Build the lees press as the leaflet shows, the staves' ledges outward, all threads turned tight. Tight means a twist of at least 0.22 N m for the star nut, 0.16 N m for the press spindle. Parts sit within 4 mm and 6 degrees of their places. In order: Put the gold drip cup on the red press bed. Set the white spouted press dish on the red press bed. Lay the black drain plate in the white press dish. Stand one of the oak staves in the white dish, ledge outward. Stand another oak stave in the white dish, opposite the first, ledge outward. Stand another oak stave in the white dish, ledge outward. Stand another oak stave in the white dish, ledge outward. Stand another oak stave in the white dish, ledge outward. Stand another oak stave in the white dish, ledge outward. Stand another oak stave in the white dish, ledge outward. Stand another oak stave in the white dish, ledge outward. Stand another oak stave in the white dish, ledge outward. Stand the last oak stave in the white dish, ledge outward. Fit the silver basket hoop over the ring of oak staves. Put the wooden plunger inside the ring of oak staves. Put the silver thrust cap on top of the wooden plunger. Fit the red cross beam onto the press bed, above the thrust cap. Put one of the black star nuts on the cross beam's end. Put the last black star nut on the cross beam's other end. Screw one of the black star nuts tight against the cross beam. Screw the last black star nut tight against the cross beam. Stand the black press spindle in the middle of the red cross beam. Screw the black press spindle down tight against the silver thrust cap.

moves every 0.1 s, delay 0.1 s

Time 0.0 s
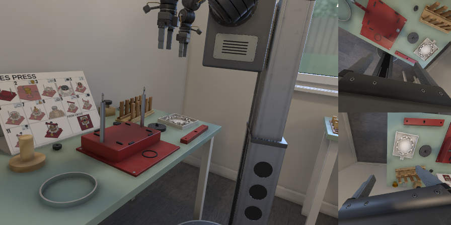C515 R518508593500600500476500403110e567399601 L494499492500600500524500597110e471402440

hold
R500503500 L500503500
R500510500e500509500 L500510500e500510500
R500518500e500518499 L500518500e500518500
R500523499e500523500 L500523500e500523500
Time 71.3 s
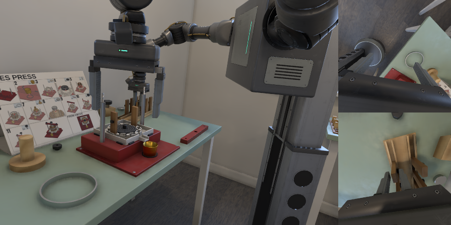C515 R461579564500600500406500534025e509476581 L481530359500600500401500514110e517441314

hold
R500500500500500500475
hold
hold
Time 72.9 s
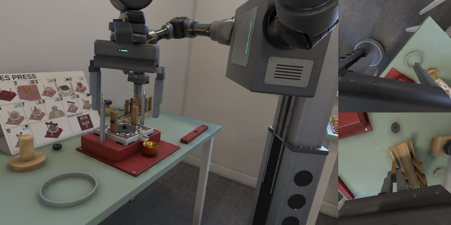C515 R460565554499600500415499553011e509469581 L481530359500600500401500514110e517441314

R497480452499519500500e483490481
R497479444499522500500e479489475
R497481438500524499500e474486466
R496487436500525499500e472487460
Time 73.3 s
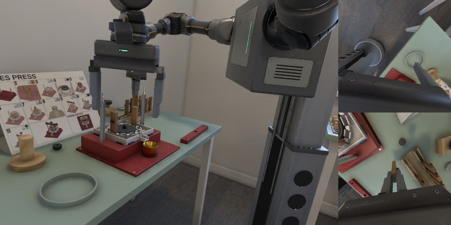C515 R460557532499600500434500575011e502465573 L481530359500600500401500514110e517441314

R496491436500525500500e473491457
R497496443500522500500
R498498452499518500500e482498465
R498501462499515500500e486494468
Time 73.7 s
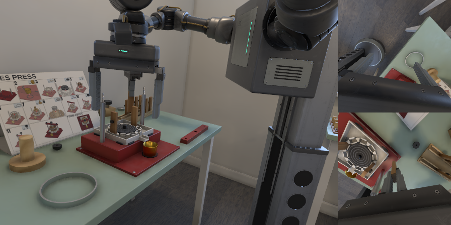C515 R459554506500600500463500593011e491462555 L481530359500600500401500514110e517441314

R498501468500513501500
R498502471500512501500
R498505472499512500500
R499509478500511500500
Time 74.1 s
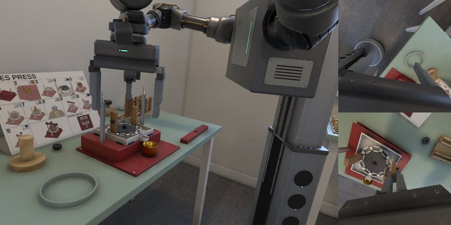C515 R459555492499600500481500598011e487461543 L481530359500600500401500514110e517441314

R500512488500508500500
R500511495500504500500
hold
hold
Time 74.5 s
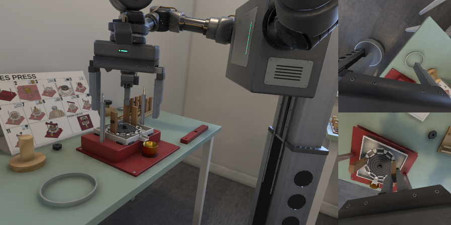C515 R459559487500600500491500600011e484465537 L481530359500600500401500514110e517441314

hold
hold
hold
R500502500
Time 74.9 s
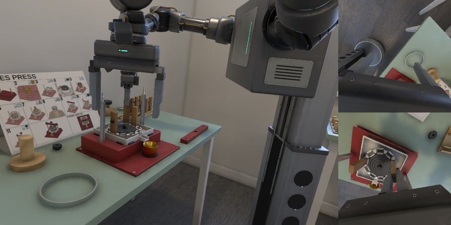C515 R459559487500600500491500600011e484466537 L481530359500600500401500514110e517441314

R500503500
R500504500
R500504500
R500507500
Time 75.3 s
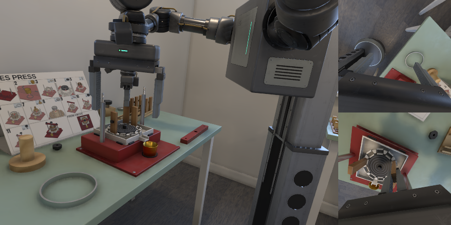C515 R458561488500600500491500600011e484466537 L481530359500600500401500514110e517441314

R500509500
R501510500
R500510500
R500506500
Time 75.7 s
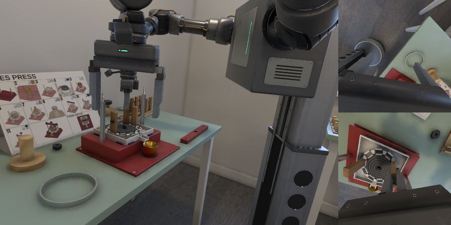C515 R459565488500600500491500600011e484469536 L481530359500600500401500514110e517441314

hold
hold
hold
R500500501499499500514
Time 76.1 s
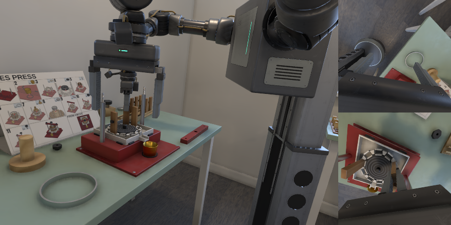C515 R459566487500600500491500600011e484470536 L481530359500600500401500514110e517441314

hold
R500500500500500500500
hold
hold
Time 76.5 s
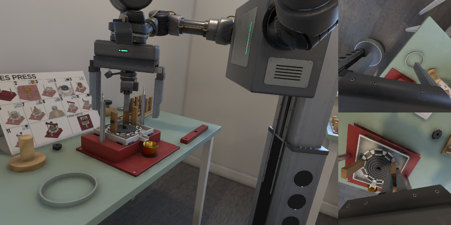C515 R458566488500600499490501600011e484470537 L481530359500600500401500514110e517441314

hold
R500497500
R501491501
R500484501
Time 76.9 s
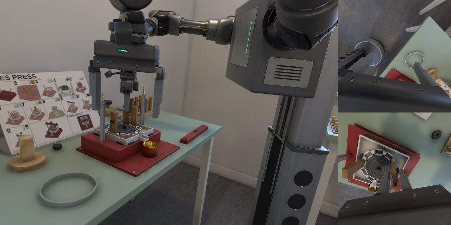C515 R458565488500600500491500600025e484470536 L481530359500600500401500514110e517441314

R500478500500499500500
R498479505500496500500
R494486513500492500500
R490494519500490500500
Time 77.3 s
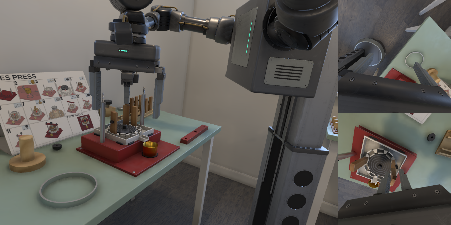C515 R458557489499600500487500599025e485464538 L481530359500600500401500514110e517441314

R489499522500490499500
R488501522500491500500
R489501522500491500500
R488502524500490500500e504496509
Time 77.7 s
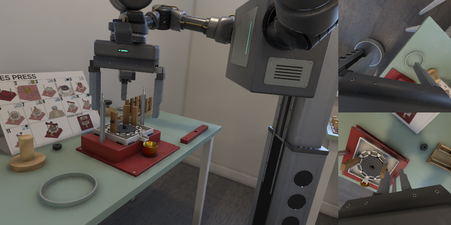C515 R453556498500600499472500596025e486463543 L481530359500600500401500514110e517441314

R485504529500488500500
R481506538500485500500
R477507547500482500500
R479508554500480500500
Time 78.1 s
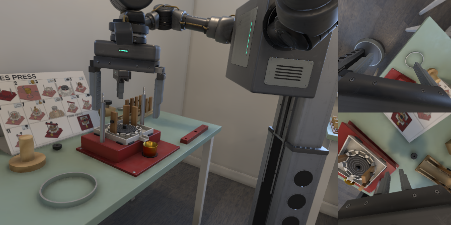C515 R445558512500600499454501589025e488462547 L481530359500600500401500514110e517441314

R485508558500479501500e508508520
R494508560500478501500e511509525
R502508560500478500500e514511529
R507507559500478500500e517509531
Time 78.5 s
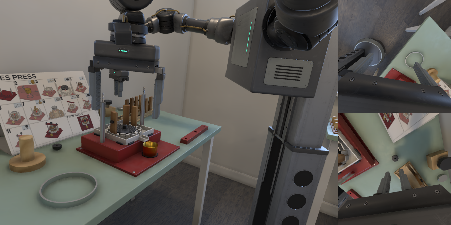C515 R439562536500600499429501570025e491465555 L481530359500600500401500514110e517441314

R511507559500479501500e519508531
R512507554501480500500e517509527
R511506549501482500500e514508520
R508505538500486500500e510505513
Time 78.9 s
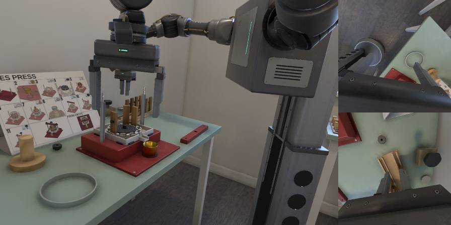C515 R443565561500600499411500545025e498469567 L481530359500600500401500514110e517441314

R505504525500491500500
R503501513500495500500
R501500505
R500500501
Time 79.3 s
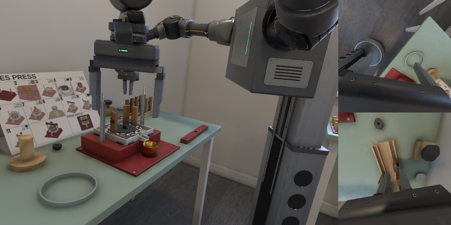C515 R445566570500600499406501535025e501470572 L481530359500600500401500514110e517441314

hold
hold
hold
R499506499
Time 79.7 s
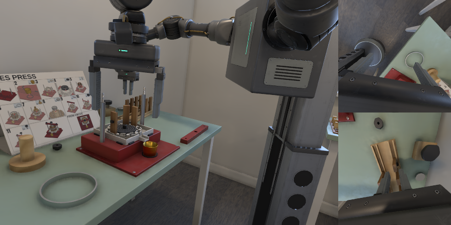C515 R445566571500600499406501534025e501470572 L481530359500600500401500514110e517441314

R499513499501500500500
R499521499
R499526500501501501500
R499524500
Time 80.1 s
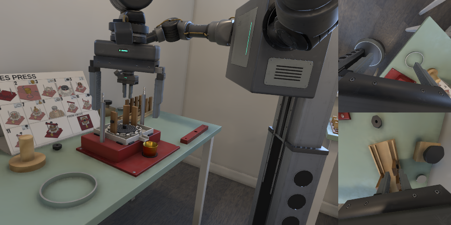C515 R444573570500600500406500534025e500474570 L481530359500600500401500514110e517441314

R500517500
R500508500
hold
hold
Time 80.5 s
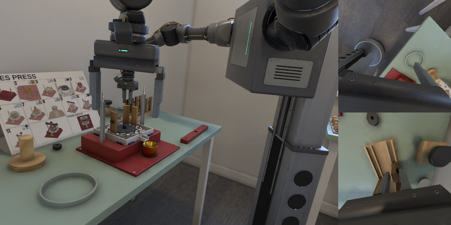C515 R444579570500600500406500535025e499479569 L481530359500600500401500514110e517441314

R500500500
hold
R500500500
hold
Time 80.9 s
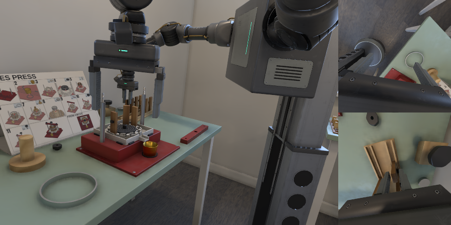C515 R444579570500600501406499535025e499479569 L481530359500600500401500514110e517441314

hold
R500500500500500500475
R500500500
hold
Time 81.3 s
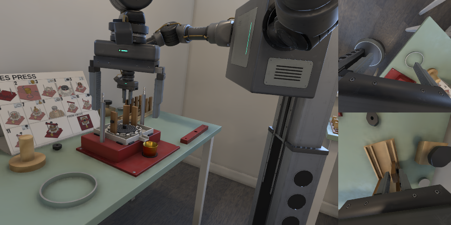C515 R444579570500600501406499535025e499479569 L481530359500600500401500514110e517441314

hold
hold
hold
R500496500
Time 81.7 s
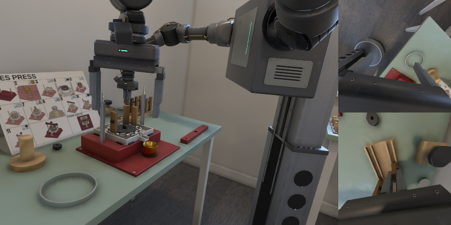C515 R444579570500600501406499535011e499479569 L481530359500600500401500514110e517441314

R500489500
R500479498500501500500
R499470496500503500500
R497466488500505500500
